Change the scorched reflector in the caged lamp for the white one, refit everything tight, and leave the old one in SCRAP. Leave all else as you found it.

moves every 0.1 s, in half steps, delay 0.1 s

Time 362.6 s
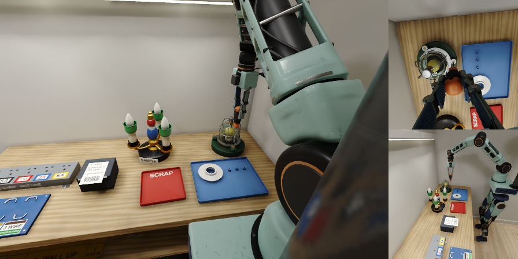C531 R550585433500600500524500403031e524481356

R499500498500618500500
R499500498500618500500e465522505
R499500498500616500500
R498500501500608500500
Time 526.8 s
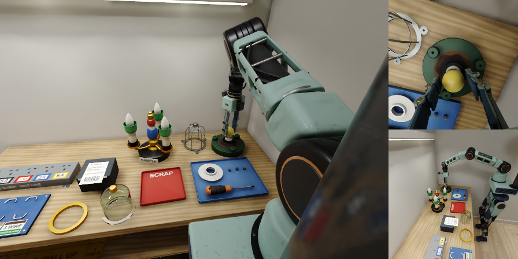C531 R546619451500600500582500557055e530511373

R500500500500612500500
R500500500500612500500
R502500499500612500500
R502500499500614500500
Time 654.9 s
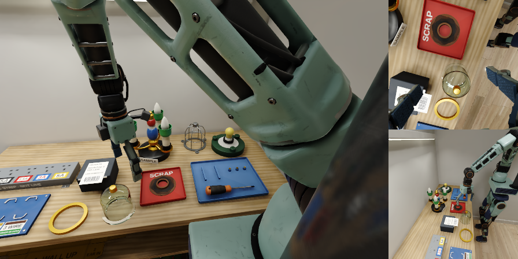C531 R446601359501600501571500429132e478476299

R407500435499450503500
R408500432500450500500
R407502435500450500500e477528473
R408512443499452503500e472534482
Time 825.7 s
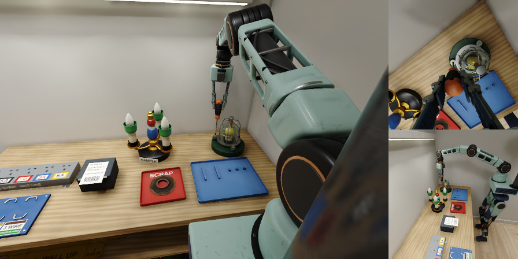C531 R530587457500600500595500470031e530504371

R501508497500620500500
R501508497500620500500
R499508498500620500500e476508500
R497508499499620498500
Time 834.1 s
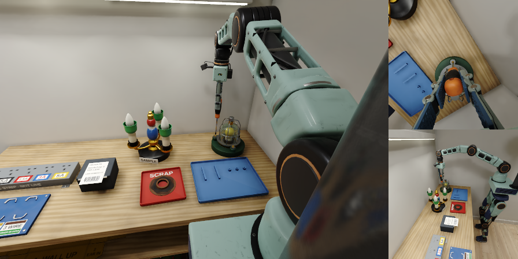C531 R529586458500600500494500600031e535502371

R499500498500392500500
R500510500500432500500
R500518500500484500500
R500516500500546500500
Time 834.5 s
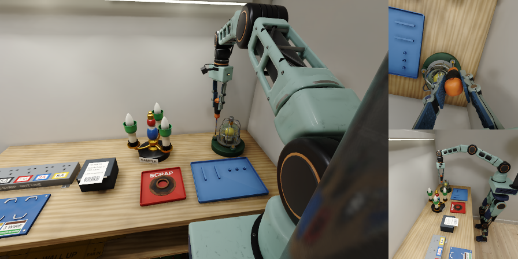C531 R529587457500600500437500577031e537503371

R501512502500594500500
R502510504500614500500
R502508504500620500500
R501510502500620500500
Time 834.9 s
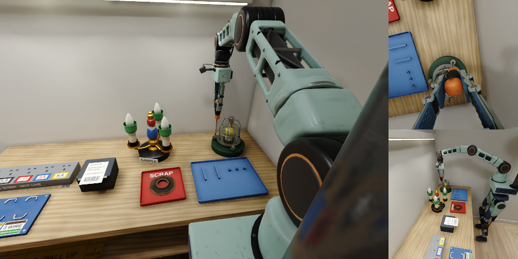C531 R529587457500600500487500599031e536503371

R501510502500620500500
R503510501500622500500
R503510501500620500500
R503510501500620500500
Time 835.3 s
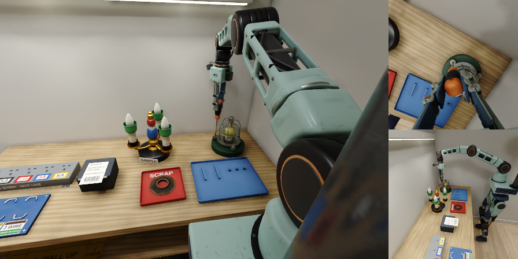C531 R529587458500600500577500564031e533504371

R502510499500622500500
R502510499499622498500e474504496
R502510499499620498500e475506498
R500510500499620498500
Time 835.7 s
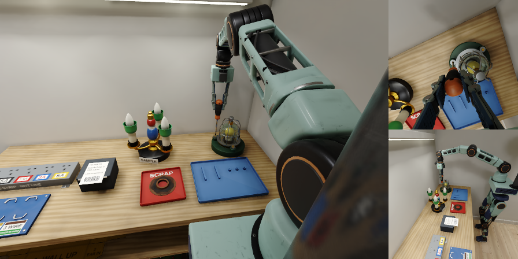C531 R530587457499600500598501479031e529505371

R501510497499620498500
R501510497500620500500
R501510497499622498500
R499510498499620498500
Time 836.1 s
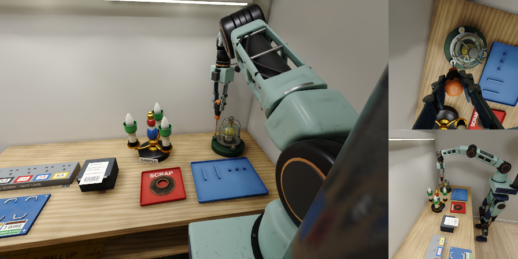C531 R530587457499600500546500411031e526505370

R498510496499620498500
R497510497499620498500
R497510499499622498500
R497510499499620498500
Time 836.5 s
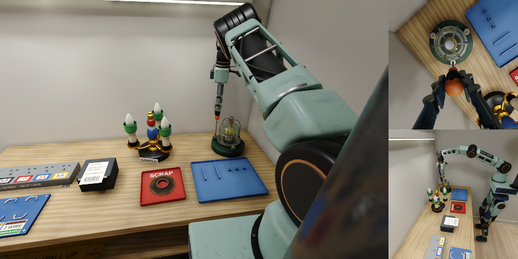C531 R530587457499600500470500405031e524505370

R497508499500612500500
R500498500500572500500
R500490500499520498500
R500488500499456498500
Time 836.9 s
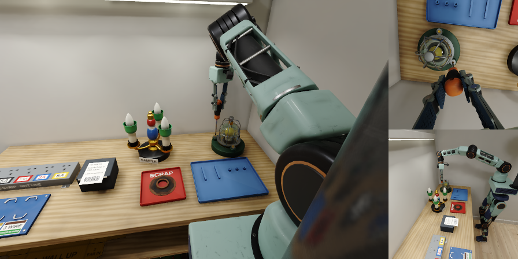C531 R529587456500600500414500450031e522505369

R502492499500406500500
R503496501500386500500e509494500
R503498501500384500500
R501500502500382500500
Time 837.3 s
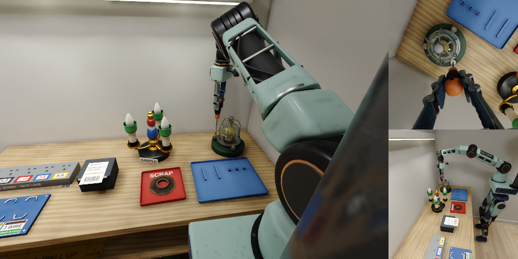C531 R530586457500600500463500407031e524504369

R503500503500382500500
R502500504500382500500
R501498502498382501500
R499498503498382501500
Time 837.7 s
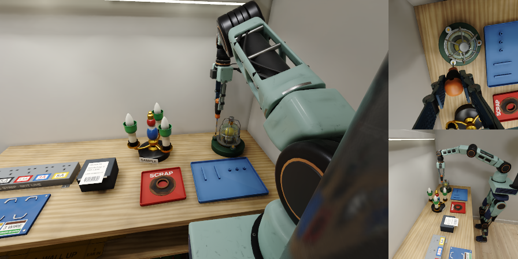C531 R530586457500600500540500408031e526504370

R499500503500384500500
R498500501500384500500
R498500501500382500500
R499500503500382500500
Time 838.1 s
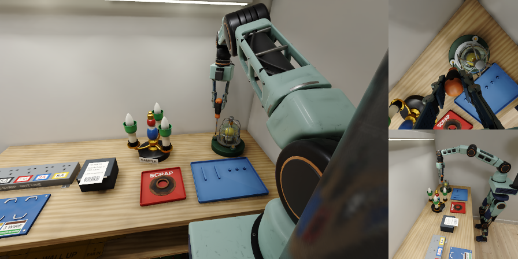C531 R530586457500600500596500474031e530504371

R496498502500382500500e504500500
R497498499500382500500
R496500500500380500500
R498500501500382500500
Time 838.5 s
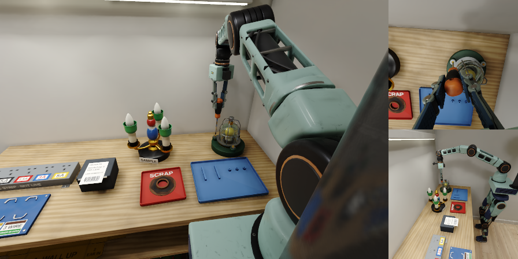C531 R529586458500600500574500567031e532503371

R497500499500382500500
R499498498500384500500
R499498498500382500500
R498500496500380500500
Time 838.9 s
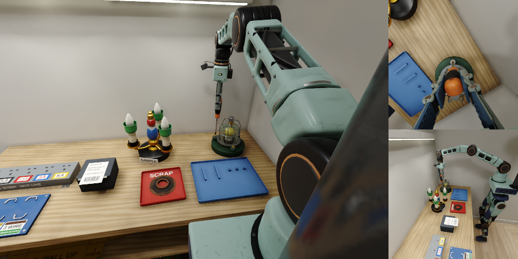C531 R529586458500600500506500600031e535503371

R498502496500390500500
R499500498500432500500
R500498500500478500500
hold
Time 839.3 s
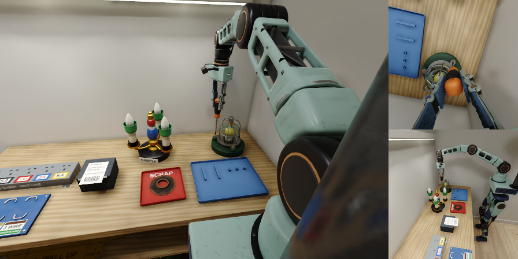C531 R529586457500600500437500578031e537502371

R500500500
R500502500500500500500
R500510500
R501518502500508500500
